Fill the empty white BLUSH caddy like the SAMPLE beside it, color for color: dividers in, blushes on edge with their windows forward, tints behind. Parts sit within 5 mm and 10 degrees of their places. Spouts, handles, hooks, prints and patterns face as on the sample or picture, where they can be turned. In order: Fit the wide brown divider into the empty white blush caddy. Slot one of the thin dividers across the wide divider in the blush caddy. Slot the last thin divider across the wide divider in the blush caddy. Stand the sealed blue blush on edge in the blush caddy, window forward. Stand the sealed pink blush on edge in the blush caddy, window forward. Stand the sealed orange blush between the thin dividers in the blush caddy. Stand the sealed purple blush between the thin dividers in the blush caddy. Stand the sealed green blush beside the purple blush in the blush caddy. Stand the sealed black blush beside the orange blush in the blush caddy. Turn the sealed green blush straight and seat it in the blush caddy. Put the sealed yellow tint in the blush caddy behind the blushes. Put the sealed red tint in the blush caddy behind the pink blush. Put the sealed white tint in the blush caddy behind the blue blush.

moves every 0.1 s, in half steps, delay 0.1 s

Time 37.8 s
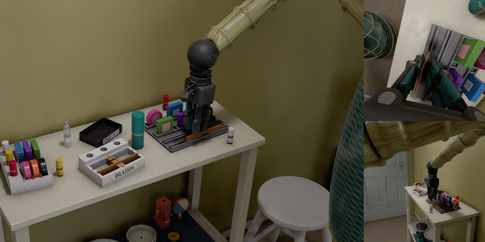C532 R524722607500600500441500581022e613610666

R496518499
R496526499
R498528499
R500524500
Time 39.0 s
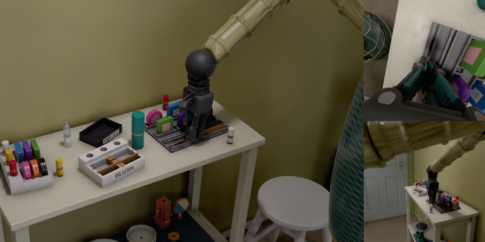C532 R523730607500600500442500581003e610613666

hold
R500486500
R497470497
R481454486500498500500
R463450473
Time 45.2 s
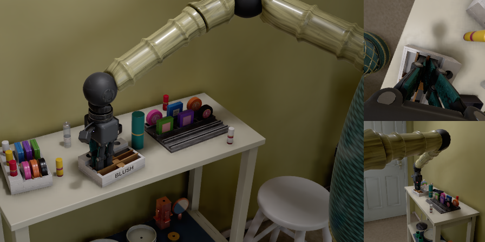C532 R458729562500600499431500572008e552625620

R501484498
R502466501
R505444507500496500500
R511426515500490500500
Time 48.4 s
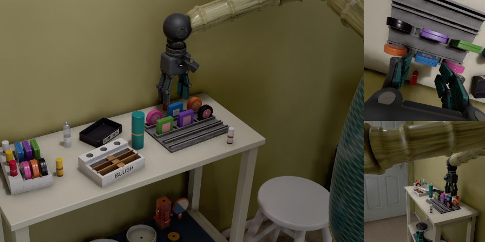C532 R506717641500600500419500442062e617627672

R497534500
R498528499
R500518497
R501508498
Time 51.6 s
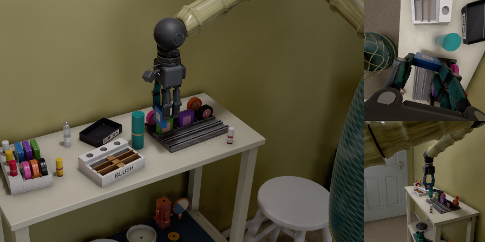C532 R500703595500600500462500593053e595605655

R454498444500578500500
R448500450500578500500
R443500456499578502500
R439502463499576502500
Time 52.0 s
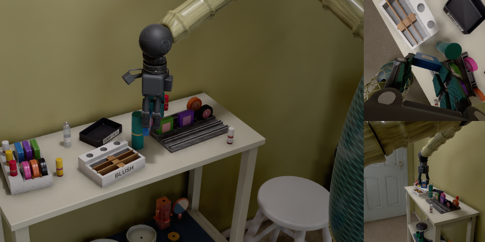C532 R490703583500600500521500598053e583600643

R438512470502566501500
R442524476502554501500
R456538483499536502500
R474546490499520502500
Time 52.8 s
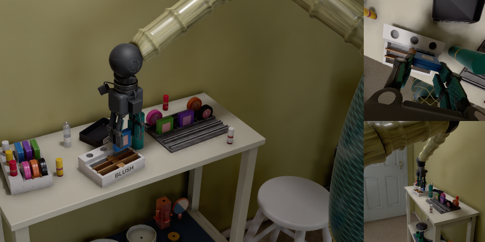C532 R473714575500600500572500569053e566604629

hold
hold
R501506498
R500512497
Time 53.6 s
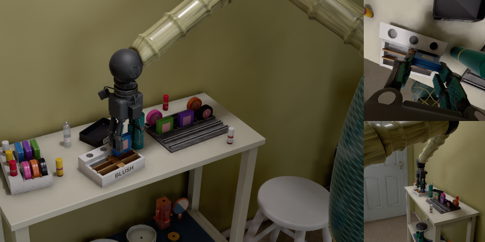C532 R473717574500600500572500569053e565606629

R500520500
R501520498
R501516498
R500510500
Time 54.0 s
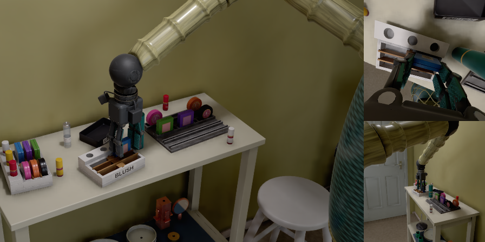C532 R473721574500600500572500569053e564608629

R500504500
hold
hold
hold
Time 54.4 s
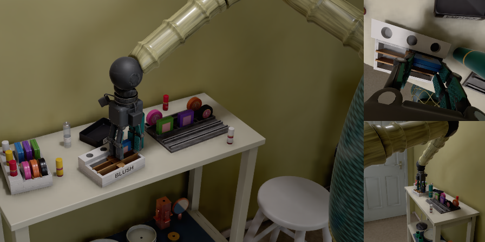C532 R473723574500600500572500569053e564608629

hold
hold
hold
R498500499500500500507
hold
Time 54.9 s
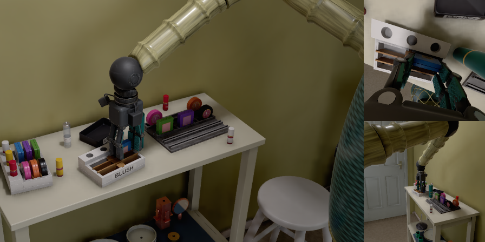C532 R473723574500600500572500569053e564608629

hold
hold
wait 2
R500486500
R502470501
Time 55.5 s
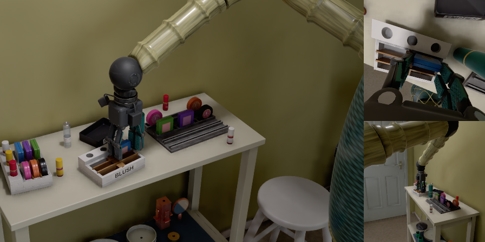C532 R473723574500600500572500569061e564609629

R505448504
R506432511
R514424533500504500500
R525430556500506500500
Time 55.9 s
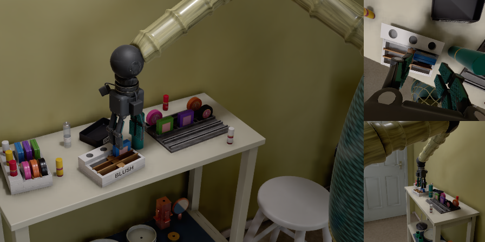C532 R474712576499600500572501569061e567603630

R535450576500506500500e560480550
R539472587498506499500
R541490594498506499500
R541498594500506500500
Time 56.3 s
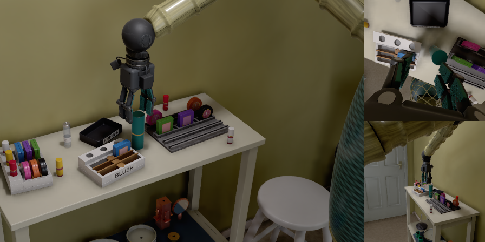C532 R480702588499600500575501566060e580598640

R541502594501506498500
R540508591501506498500
R537528582501508498500
R530546569500506500500
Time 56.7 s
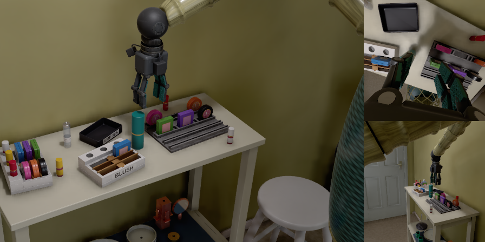C532 R489702611499600499578501562060e593598651

R520554547500504500500
R512552526
R505538510
R502524504
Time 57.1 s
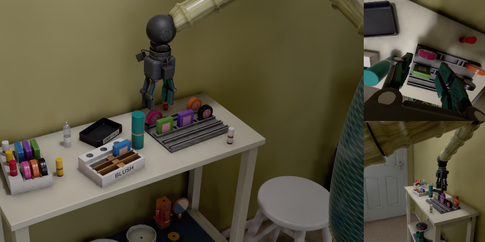C532 R494713623499600499580501560060e598604656

hold
hold
R500500497
hold
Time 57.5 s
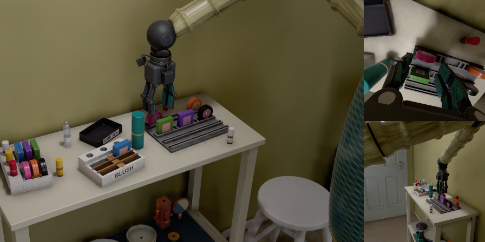C532 R495716623499600499580501560061e597605656

hold
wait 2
R498498499
hold
hold
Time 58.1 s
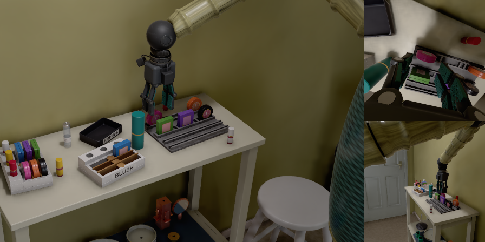C532 R495716623499600499580501560060e597605656

hold
R499512502
R497526503500502500500
R497536500
R498538499
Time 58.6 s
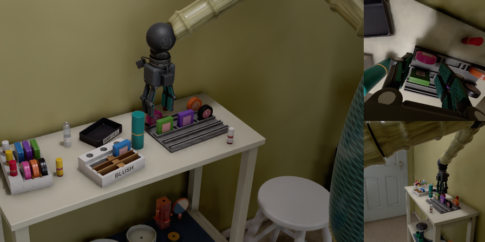C532 R494719623500600499581501559060e596607656

R501532498
R500522500
R500510500
hold
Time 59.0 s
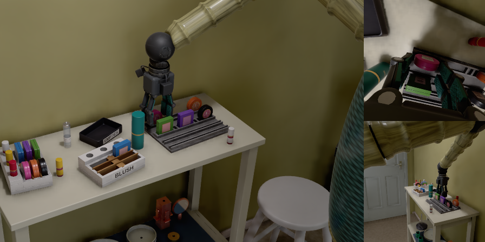C532 R494726623500600499581501559061e594610656

hold
R500500500500500500490
hold
hold
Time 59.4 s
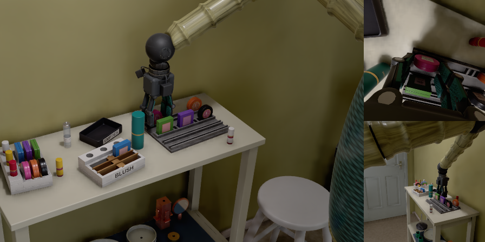C532 R494726624499600499581501559058e594610656

hold
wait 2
R500486497
R500468497
R494446495
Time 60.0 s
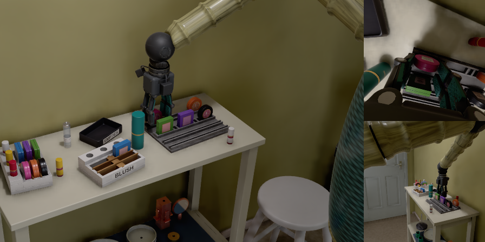C532 R494724623500600499581501559053e594610656

R486430488
R474420475500496500500
R460418460
R448432447501496498500
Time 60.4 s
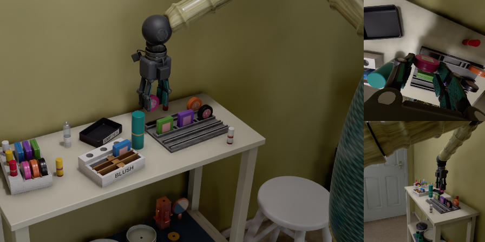C532 R490709620499600499580501560053e595603654

R438446438501494498500
R437470426500494500500
R438484419500496500500
R446494413500496500500
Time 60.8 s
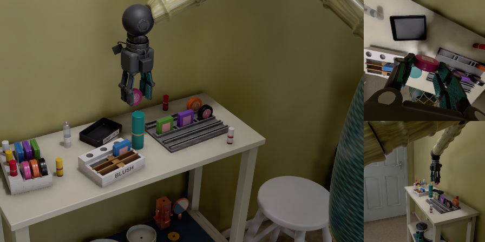C532 R479699608500600500578500563053e585599644

R450498409500494500500
R457502407500494503500
R461506405500494503500
R466514405
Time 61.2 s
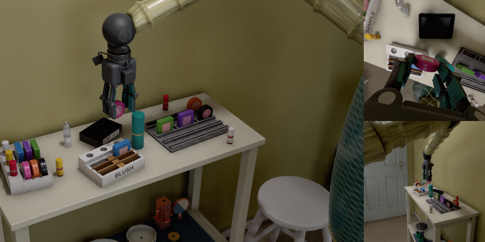C532 R467699588500600500575500566053e571600632

R471526406500496500500
R474540414500494500500
R479550426
R488554450499498502500
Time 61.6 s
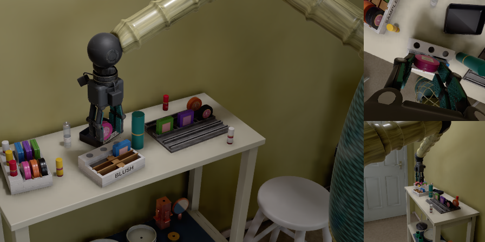C532 R460706566500600500573500569053e559603620

R493550475
R498538493
R500526497
R500512500
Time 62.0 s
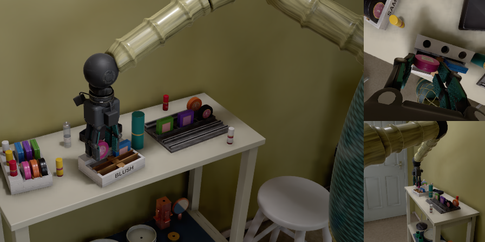C532 R459715561500600500572500569053e554609615

hold
hold
hold
hold
R501506498
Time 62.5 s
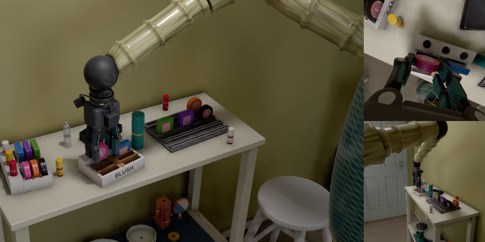C532 R459716561500600500572501569053e554610615

R502512501
R502512501
R500508500
R498508499
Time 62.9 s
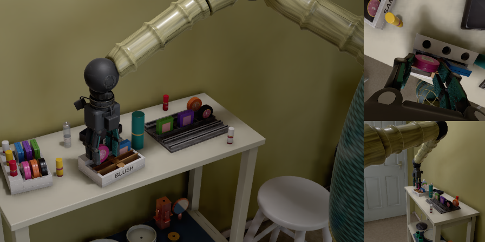C532 R459718561500600500572500569053e553611616

R500512500
R500516500
R500516500
R501516498
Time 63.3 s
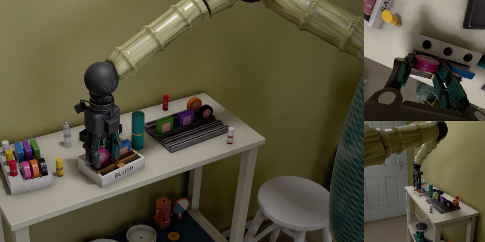C532 R459721561500600500572501569053e553613616

R501516498
R500512500
R500508500
hold
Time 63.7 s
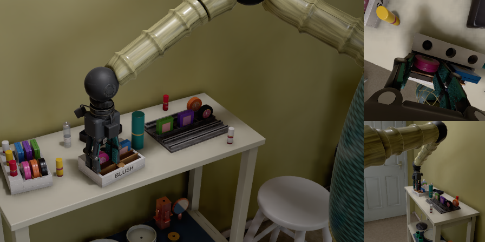C532 R459724561500600500572501569053e552614615

hold
R500500500
hold
R500500500500500500507
hold
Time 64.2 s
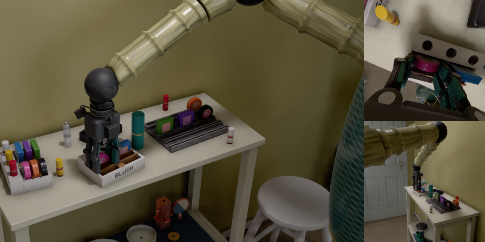C532 R459725561500600500572501569053e552615615

hold
hold
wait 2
R500486500
R502470501
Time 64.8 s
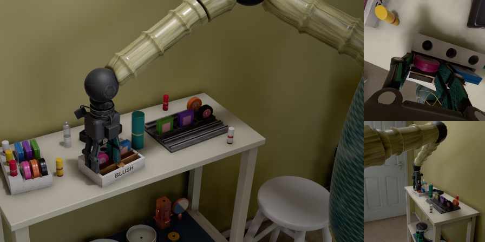C532 R459725561500600500572501569060e552615615

R512454505
R526448510
R554456523
R582472537500502500503
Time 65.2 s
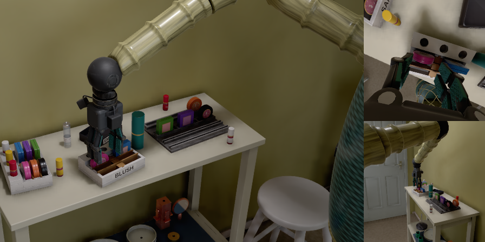C532 R462716562499600500572501569060e556609618

R595486546498504499500
R596494549498504499500
R593500554500504497500
R589500562501504498500
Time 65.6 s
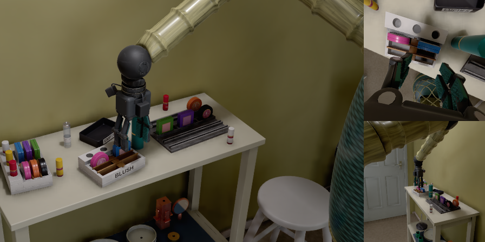C532 R481712571499600499574501568063e570599630

R584498568501504498500
R579500574500506497500
R571500580
R566502586498504499500
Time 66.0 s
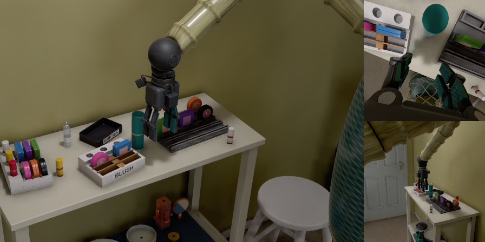C532 R499712585499600500576501565063e586595643

R560500589500504500500
R555500593501504498500e580508551
R548500594501504498500
R541500599501504498500
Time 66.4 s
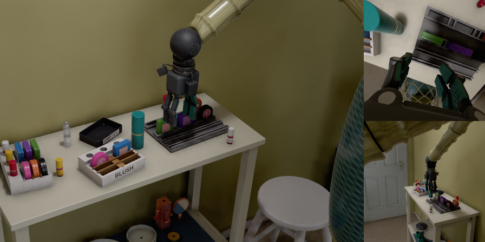C532 R511712602499600499577502563063e604595655

R540500601501504498500
R535500600501504498500
R532502597501504498500
R529506592500504500500
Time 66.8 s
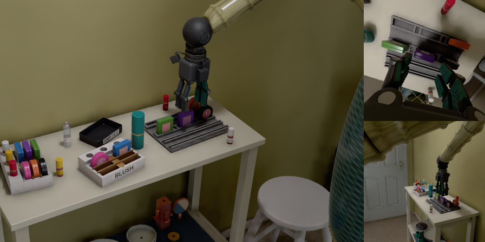C532 R521712627499600499580501561063e620598664

R522508578
R518510561501502498500
R511510539
R506510521
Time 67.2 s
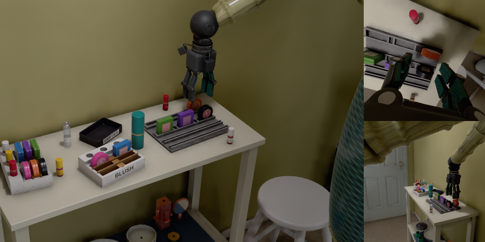C532 R526714643499600499581501559063e631602668

R503506508
hold
hold
hold
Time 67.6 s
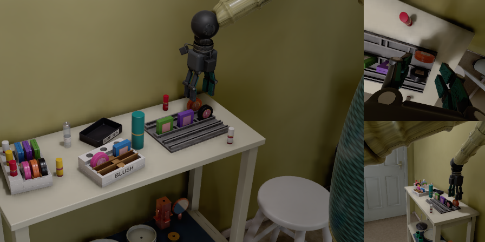C532 R527716647500600499581501559063e632603669

R495512496
R494526495
R495538496
R498540499
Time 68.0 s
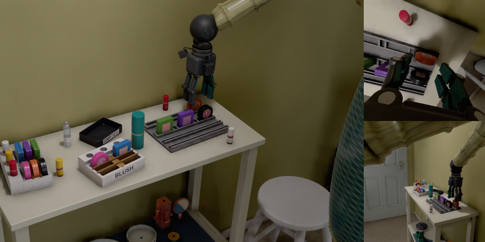C532 R526720647500600500581500559063e630604669

R500532497
R500522497
hold
hold
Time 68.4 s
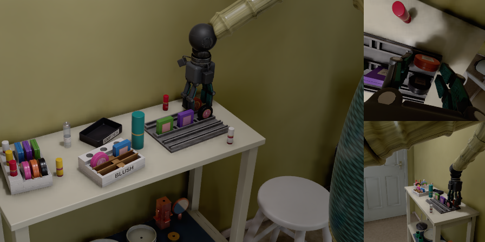C532 R526726647500600500581500559063e627607669

R500498500500500500488
hold
hold
hold
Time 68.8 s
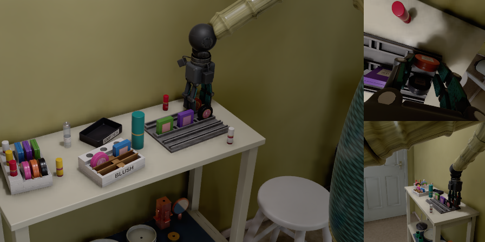C532 R526726647500600500581500559053e627607669

hold
R498500499500500500497
Re505508504
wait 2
R501486498
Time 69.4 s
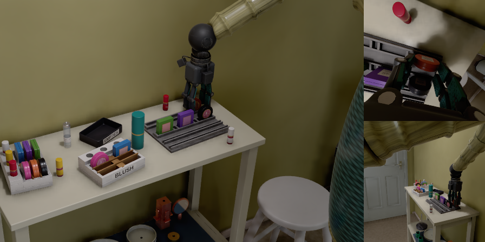C532 R526726647500600499581500559053e627608670

R500468497
R495444485502498501500
R487430470
R475430444500498500500
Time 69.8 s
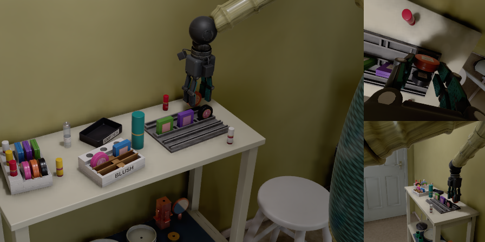C532 R525718645499600500580501559053e629605669

R462440425
R457458412498496499500
R452472406
R452486403500496500500
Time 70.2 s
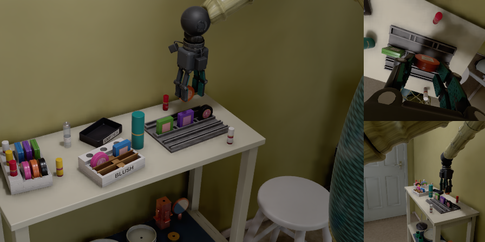C532 R517706628500600500579501561053e622597663

R449494403500496500500
R447500406500496500500
R444500406500496500500
R441500409499496502500
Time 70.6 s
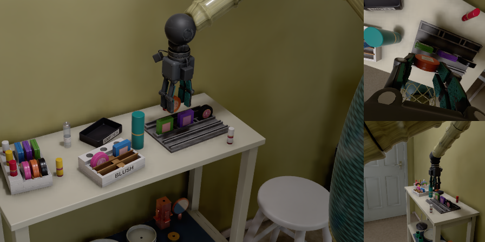C532 R506705607500600500577500563053e605593654

R438500409499496502500
R436500412499496502500
R433500413500496500500
R432500417500496500500
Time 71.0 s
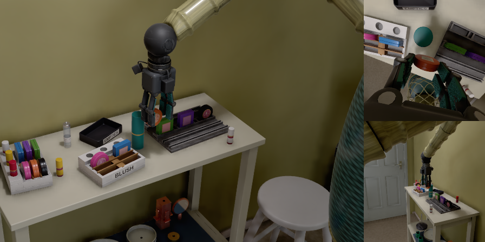C532 R494705590500600500576500565053e587593643

R428498419499496502500
R425502422499496502500
R425504424499496502500
R427514429
